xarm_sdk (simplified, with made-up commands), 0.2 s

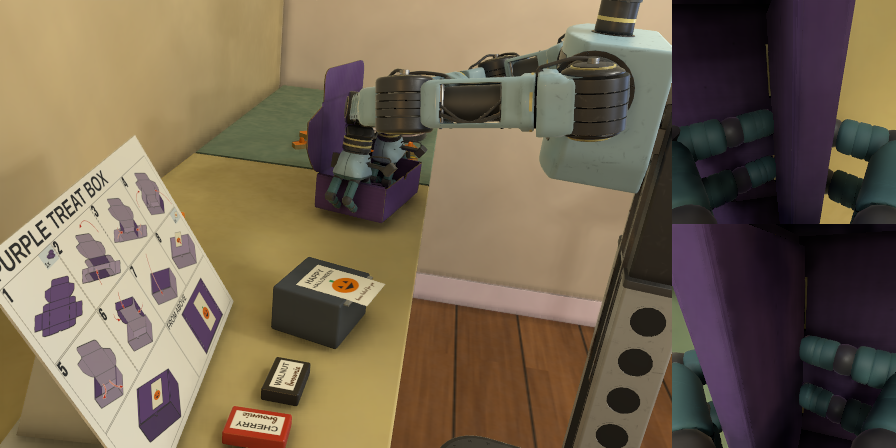R 459 -252 861, -3 -24 -97, 12 96 -24, 5, tips 19 -6 107, 19 16 105, -19 16 105, -19 -5 107. L 487 -10 869, 2 16 -99, 12 98 16, 4, tips 19 8 108, 19 -12 108, -19 -11 109, -19 10 108. Base. Camera 121 1229 1406, 27 -88 -40, -94 -33 8
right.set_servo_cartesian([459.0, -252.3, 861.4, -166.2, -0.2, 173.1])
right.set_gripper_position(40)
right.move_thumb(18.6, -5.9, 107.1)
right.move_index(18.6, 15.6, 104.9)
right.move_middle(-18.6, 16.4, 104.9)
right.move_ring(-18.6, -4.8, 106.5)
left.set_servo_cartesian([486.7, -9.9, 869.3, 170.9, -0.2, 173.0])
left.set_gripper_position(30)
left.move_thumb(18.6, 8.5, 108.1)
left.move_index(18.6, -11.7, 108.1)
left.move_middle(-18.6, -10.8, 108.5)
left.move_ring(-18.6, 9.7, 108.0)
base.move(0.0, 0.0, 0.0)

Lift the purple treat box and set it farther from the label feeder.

right.set_servo_cartesian([458.6, -250.9, 845.3, -166.2, -0.1, 173.2])
right.set_gripper_position(0)
right.move_thumb(18.6, -3.1, 104.8)
right.move_index(18.6, 12.1, 103.4)
right.move_middle(-18.6, 13.1, 103.8)
right.move_ring(-18.6, 0.0, 102.8)
left.set_servo_cartesian([486.0, -9.6, 852.5, 170.9, -0.1, 173.1])
left.set_gripper_position(0)
left.move_thumb(18.6, 3.0, 104.4)
left.move_index(18.6, -3.4, 102.2)
left.move_middle(-18.6, -1.5, 102.1)
left.move_ring(-18.6, 1.8, 102.2)
base.move(0.0, -0.1, 0.0)
